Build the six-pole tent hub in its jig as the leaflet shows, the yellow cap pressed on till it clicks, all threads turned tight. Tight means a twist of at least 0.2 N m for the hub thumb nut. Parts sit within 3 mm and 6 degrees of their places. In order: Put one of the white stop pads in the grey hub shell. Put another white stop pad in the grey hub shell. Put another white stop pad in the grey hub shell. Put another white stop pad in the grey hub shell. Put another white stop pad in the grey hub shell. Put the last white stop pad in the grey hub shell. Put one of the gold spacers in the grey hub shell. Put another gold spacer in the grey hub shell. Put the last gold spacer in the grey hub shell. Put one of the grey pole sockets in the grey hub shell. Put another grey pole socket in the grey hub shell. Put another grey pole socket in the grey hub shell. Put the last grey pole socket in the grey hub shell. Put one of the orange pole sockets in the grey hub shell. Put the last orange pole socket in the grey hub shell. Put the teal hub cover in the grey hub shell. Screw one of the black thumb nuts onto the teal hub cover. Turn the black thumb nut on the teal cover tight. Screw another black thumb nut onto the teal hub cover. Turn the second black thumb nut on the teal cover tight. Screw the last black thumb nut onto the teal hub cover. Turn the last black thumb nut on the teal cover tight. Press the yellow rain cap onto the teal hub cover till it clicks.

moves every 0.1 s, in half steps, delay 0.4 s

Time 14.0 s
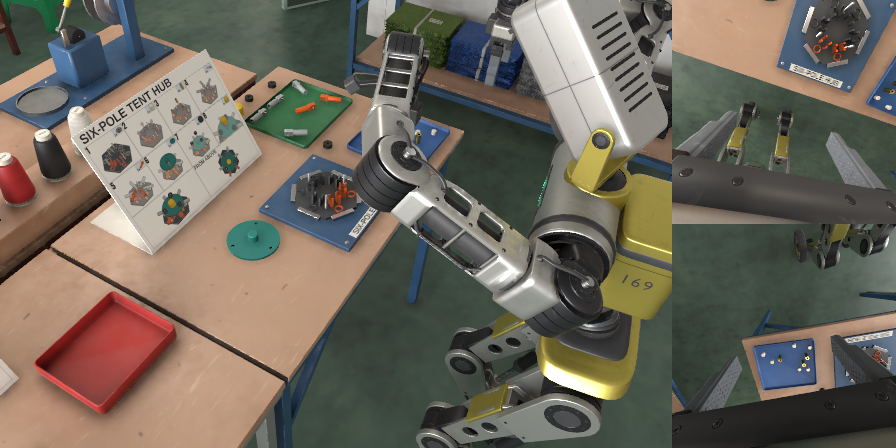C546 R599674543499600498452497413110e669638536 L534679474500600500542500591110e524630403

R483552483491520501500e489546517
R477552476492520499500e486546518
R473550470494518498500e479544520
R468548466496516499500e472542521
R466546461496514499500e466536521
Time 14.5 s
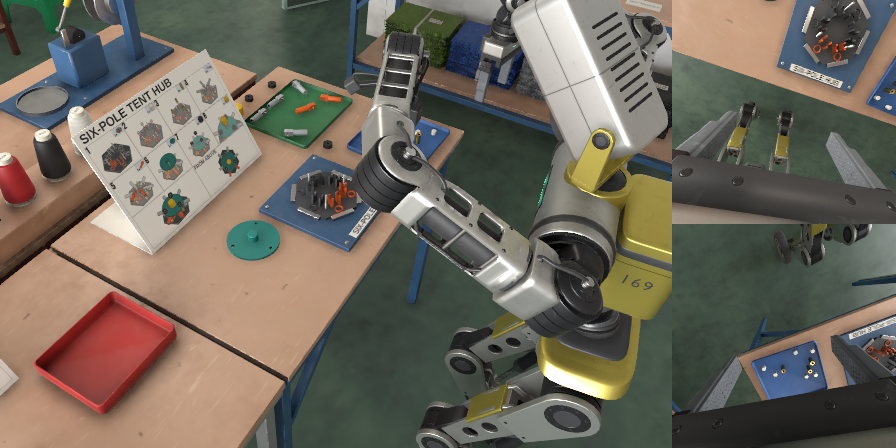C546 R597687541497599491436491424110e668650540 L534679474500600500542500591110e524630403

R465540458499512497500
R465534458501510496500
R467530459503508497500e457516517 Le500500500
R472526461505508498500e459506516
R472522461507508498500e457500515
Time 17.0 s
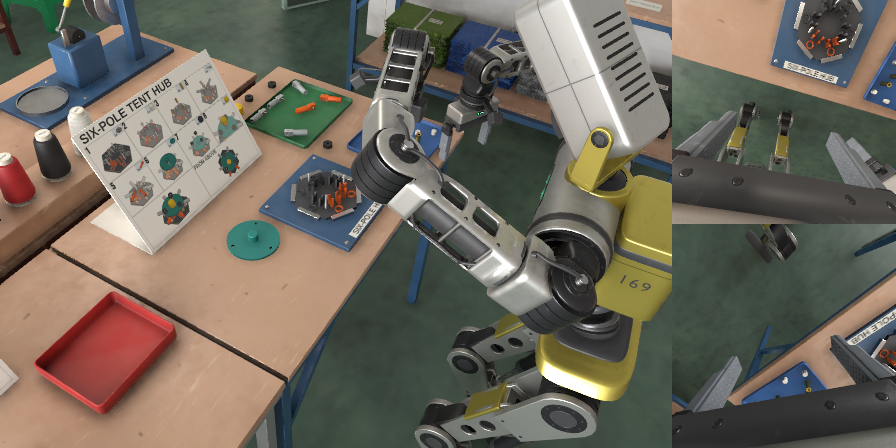C546 R586709519500600500414500448110e651661548 L538679480500600500548500588110e523630409

B496500427
B496501424
B496501423
L500500500 B496500423
B497500425
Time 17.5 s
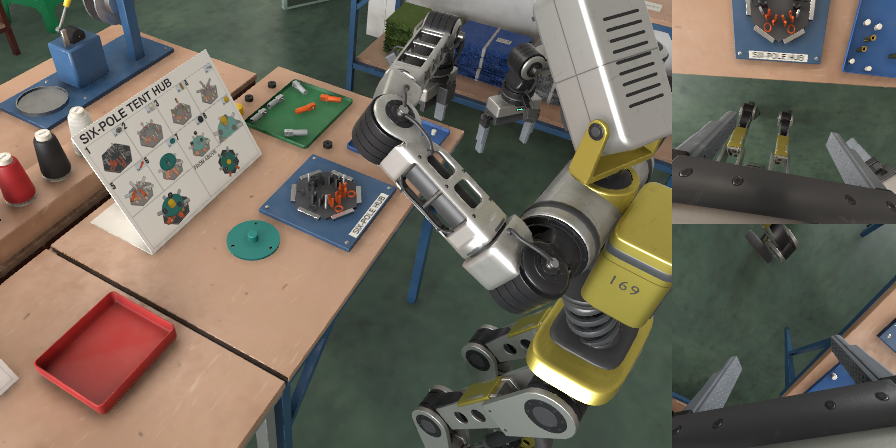C546 R612709523500600500404500471110e683661536 L557679497500600500568500573110e525630433

B497500429
B497500435
B497500442
B497500450
L498500499 B498500459
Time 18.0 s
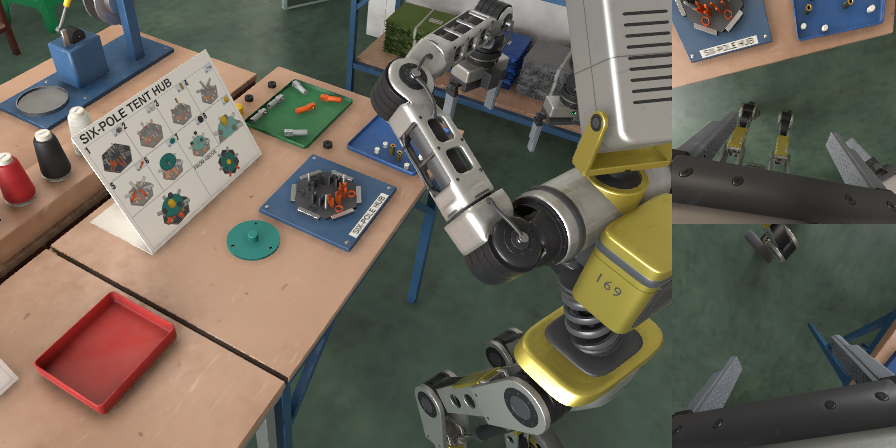C546 R643709520500600500400500499110e715661512 L583679511500600500586500551110e534630458

B498500470
B499500481
R498500499 B500500492
R497500501 L497500501 B506500497
B516500498
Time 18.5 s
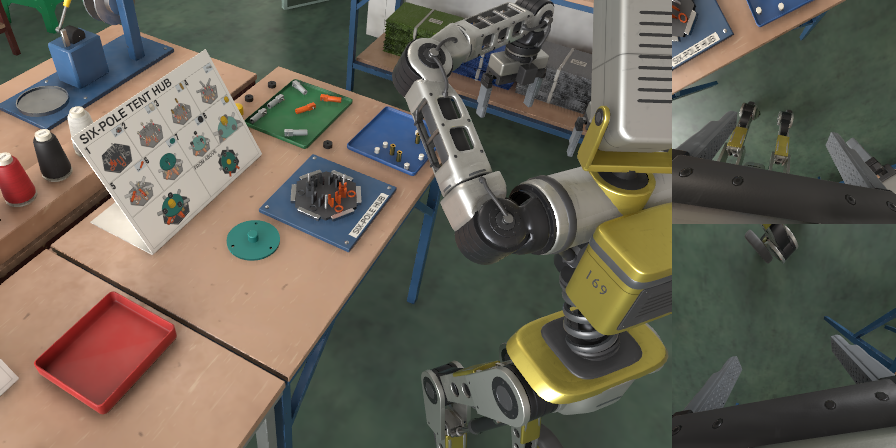C546 R662709514500600500401500517110e731661493 L601679515500600500594500535110e543630472

B529500496
B541500494
B551500492
B557500491
B561500491
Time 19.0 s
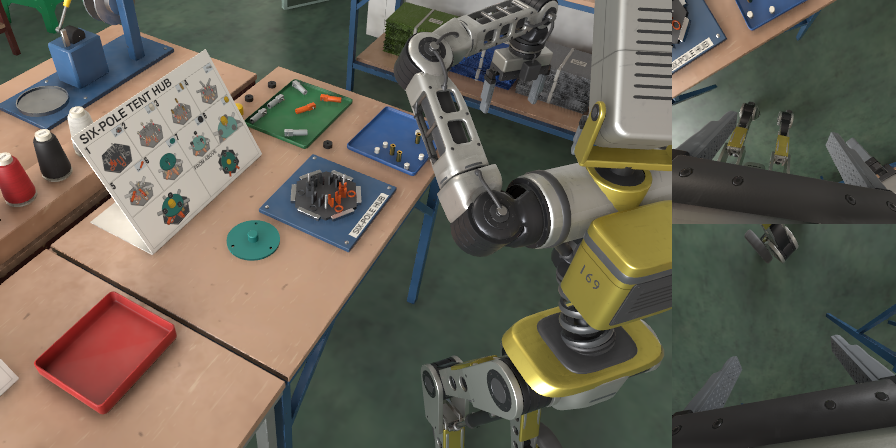C546 R661709519500600500402500519110e730661497 L600678521500600500595500533110e542630479

B563499491
B562499491
B558499491
B552500492
B544500494
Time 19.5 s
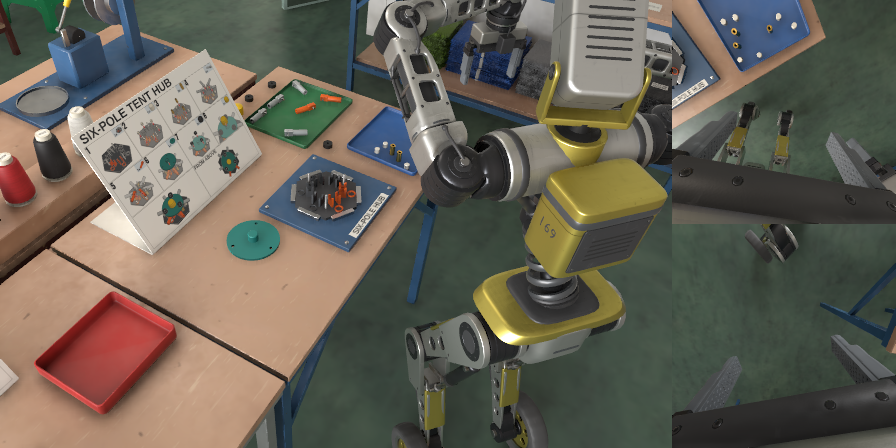C546 R655709547500600500402500522110e722661523 L593679552500600500596500530110e534630512

B533500495
B521500497
B509500499
B502500505
B500500515
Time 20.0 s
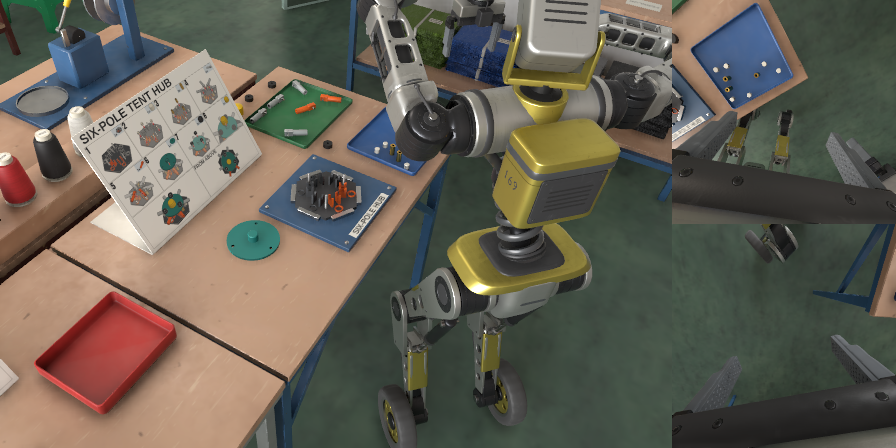C546 R650709572500600500403500525110e717661546 L589679579500600500596500527110e528630540

B501500526
R497500501 L497500501 B502500537
B503500547
L498500499 B503500556
B503500564
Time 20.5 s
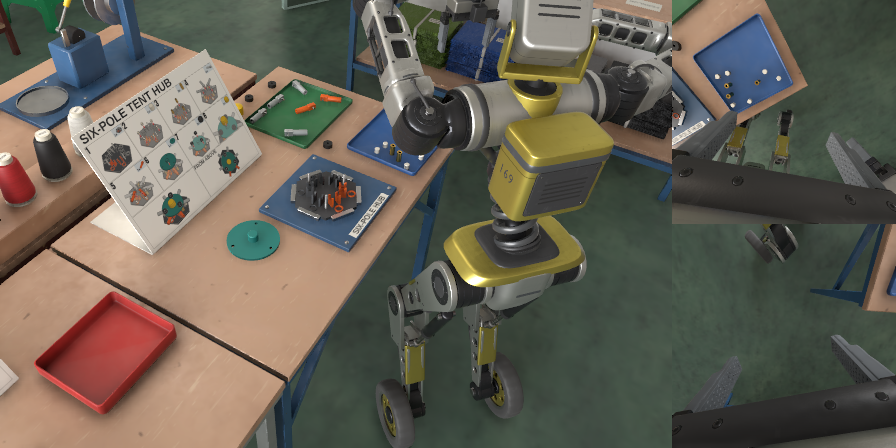C546 R645709576500600500402500521110e713661553 L584679580500600500595500531110e525630539

R498500499 L498500499 B504500570
B504500574
B504500576
R500500500 B504501577
B504501576
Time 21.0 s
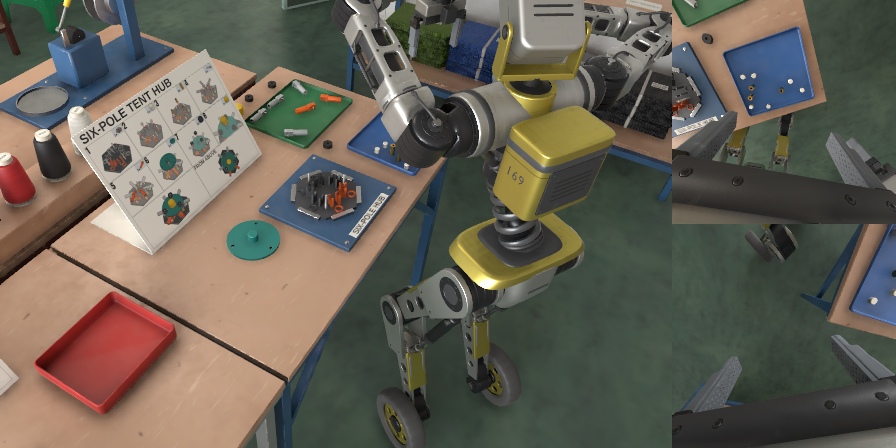C546 R622709584500600500400500499110e694661577 L562679574500600500586500551110e513630521

B503500574
B503500570
B503500564
B503500556
B502500548
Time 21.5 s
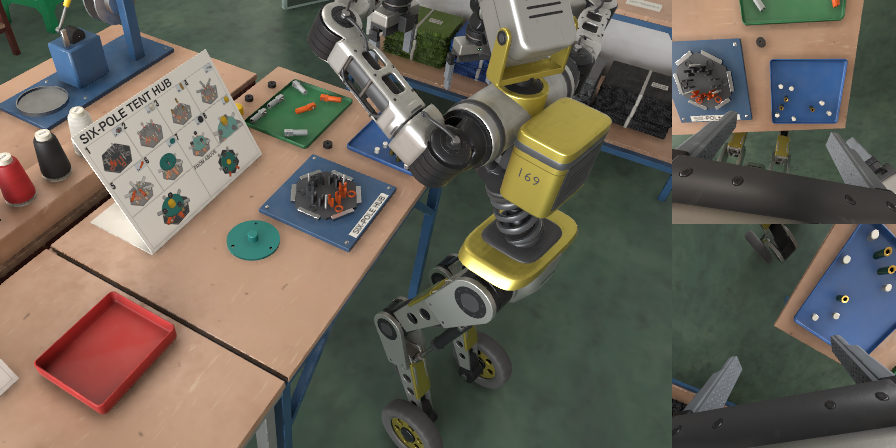C546 R588709587500600500405500468110e661661601 L533679559500600500566500575110e504630496

R502500501 L502500501 B502500538
B502500527
B501500516
R502500501 L501500503
hold
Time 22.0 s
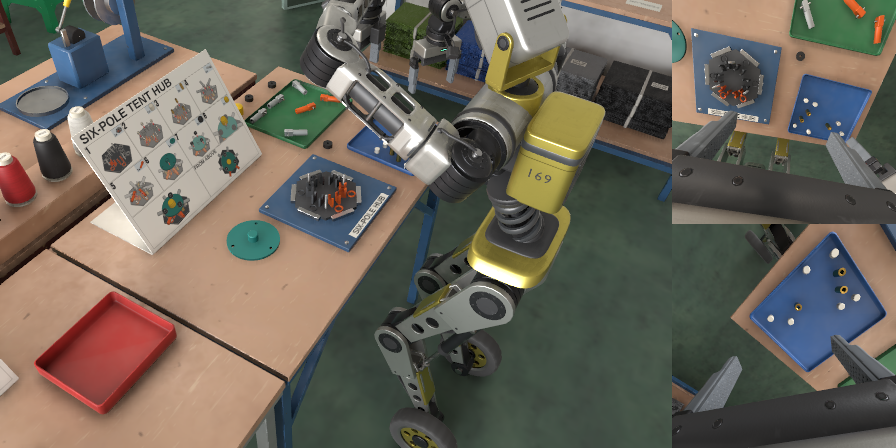C546 R569709584500600500413500452110e635661611 L520679546500600500551500586110e503630477

R502500501
hold
hold
hold
R502518501500500500460 L496502483500498500500
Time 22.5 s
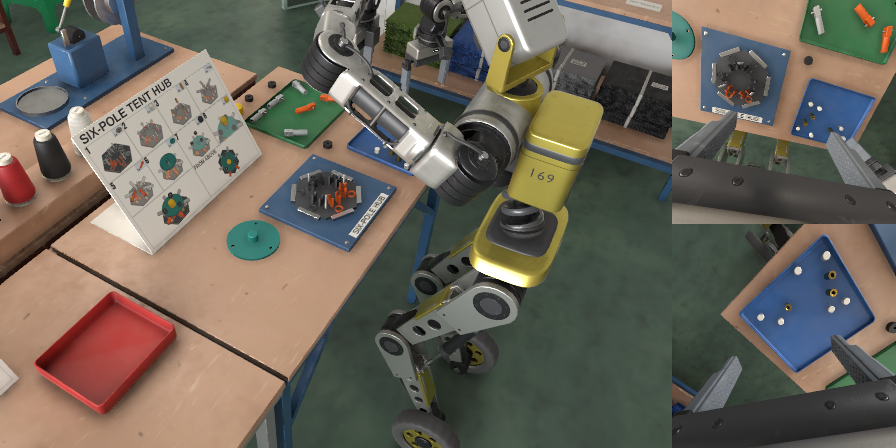C546 R567709583500600500414500449110e632661612 L519679545500600500549500587110e503630474

R504542501500500500460 L492504460500494500500
R504570500500502500460 L484506431500488500500
R506592500500502500460 L478508409500484500500
R506594500500502500470 L476510398500482500500
R504584501 L476510393500482500500e480502393
R502560501 L476512392498482499500e487506392
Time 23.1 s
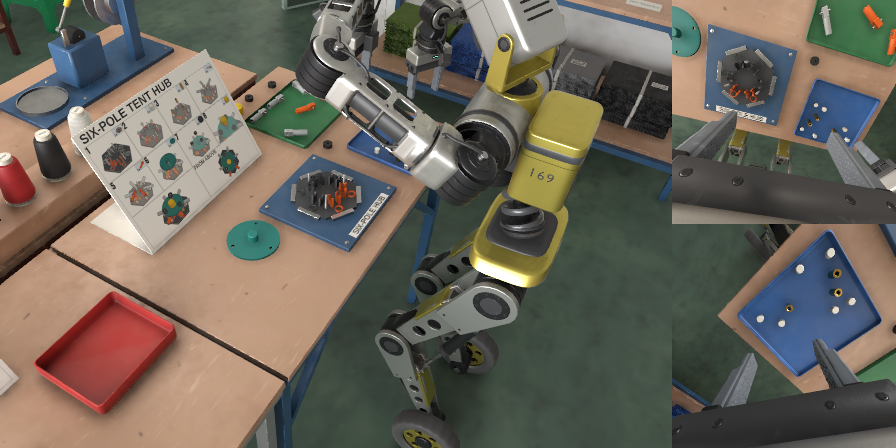C546 R567718583500600500414500450056e633663612 L517679536500600500545500589110e500630466

R500536500 L476512392498482499500e493514392
R500518500 L476510393498482499500e500518390
L476510393498480499500e509522390
R500500500 L476510393498480499500
L476512393498482499500
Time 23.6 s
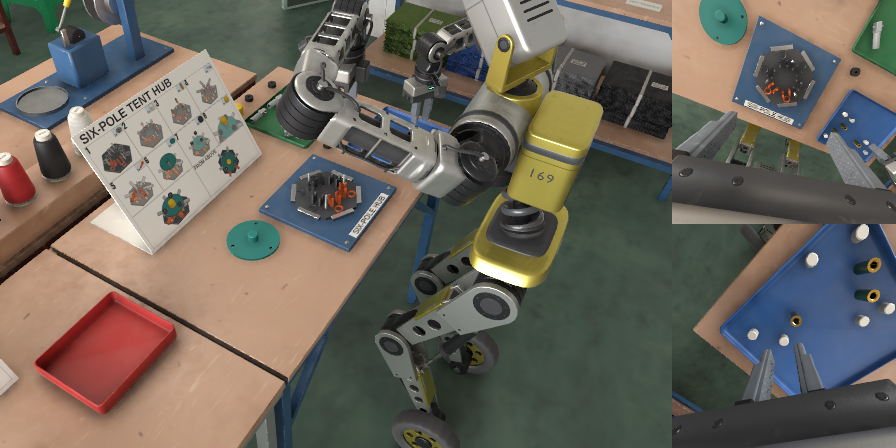C546 R568737583500600500413500450026e632668612 L511682508499600501529500596110e495632437

L476512393498482499500
L476510393500482500500
L476510393500482500500
L474510393498482499500
L474510393498482499500
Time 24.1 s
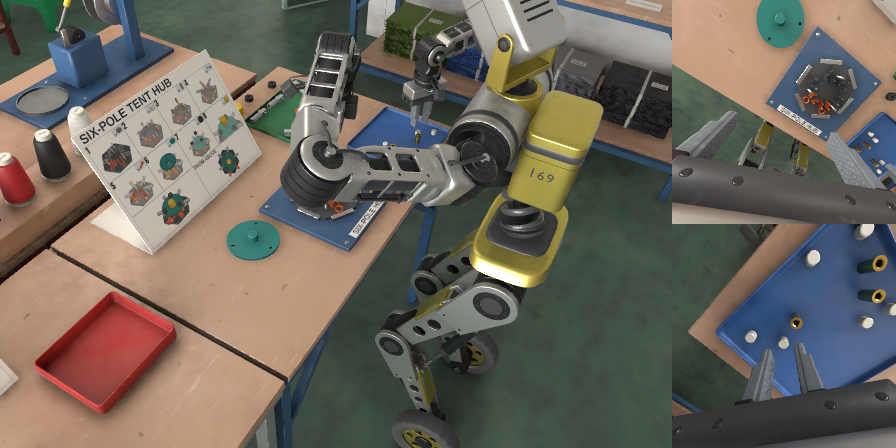C546 R568738583500600500413500450026e632668612 L504686476500600501510499600110e500641407

L476510393497482501500
L479512401497484501500
L482512415498486499500
L486514443498490499500
L491514468498494499500
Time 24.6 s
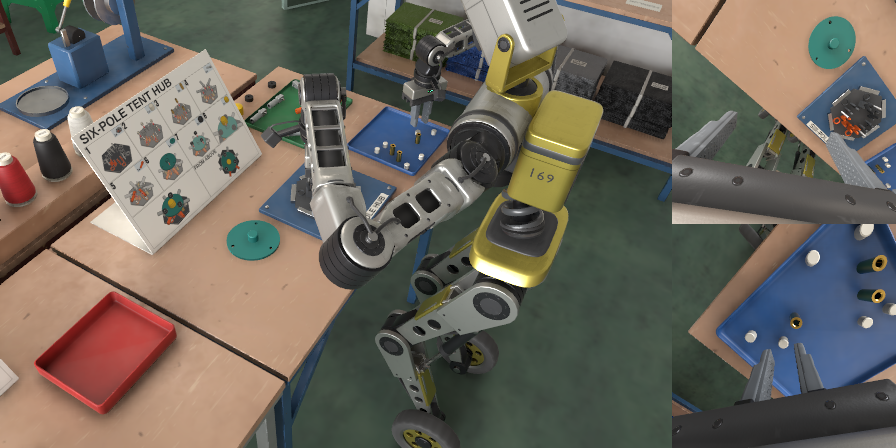C546 R568738583500600500413500450026e632668612 L498688450500600501495499600110e517657384

L497510486
hold
hold
hold
R500514500
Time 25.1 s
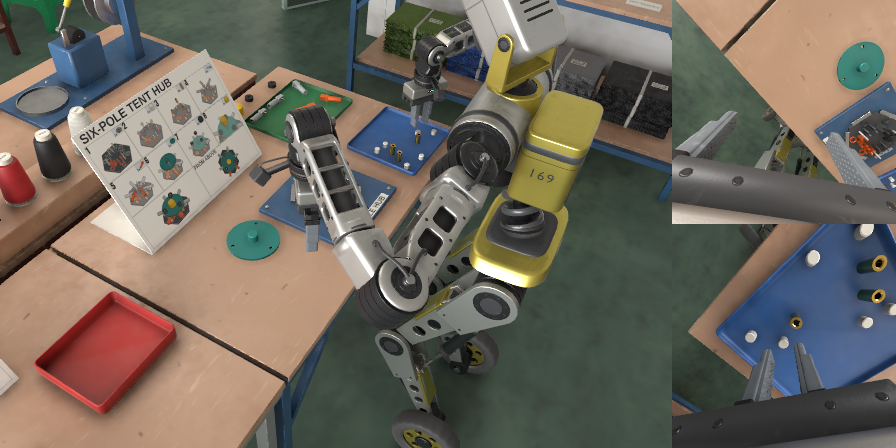C546 R568738583500600500413500450026e632668612 L495692436500600500487500599110e526664377

R500530500
R502536501
R502532501
R500522500
R500512500
hold
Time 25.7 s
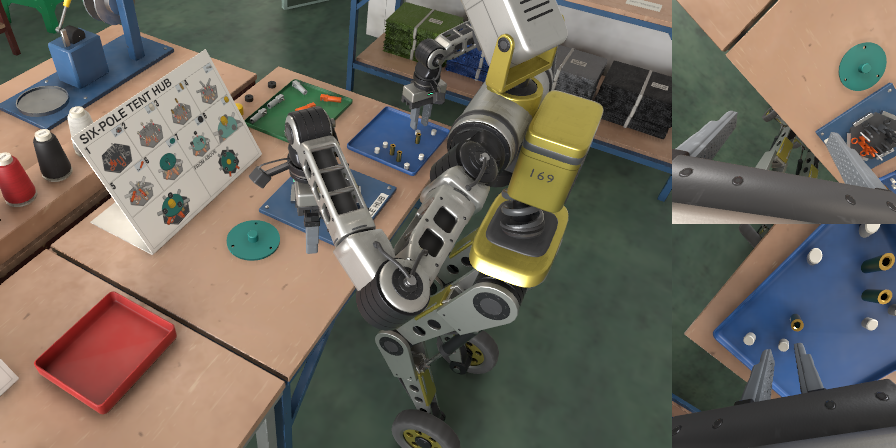C546 R568742583500600500413500450026e631669612 L495692436500600500487500599110e526664377

R500502500
R500500500500498500474
hold
hold
hold
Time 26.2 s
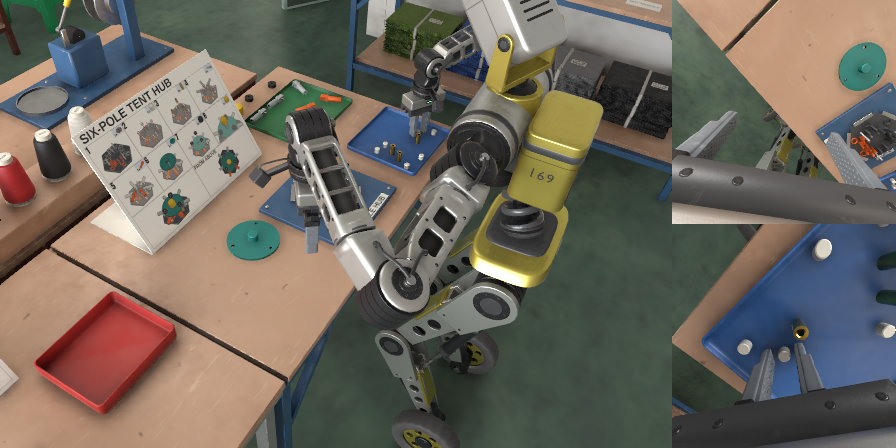C546 R568747583500600500413500450026e631670612 L495692436500600500487500599110e526664377

R500496500
R500482500
R500460500
R500434500
R493418495
